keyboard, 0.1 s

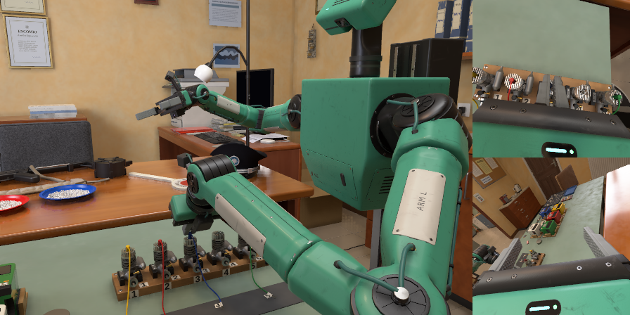R -255 83 1122, -57 19 -80, -74 31 60, 110. L -106 319 785, -29 73 62, 90 0 43, 6. Camera 1169, 0 20 98, 100 0 0

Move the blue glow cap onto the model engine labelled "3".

L> f2 x6
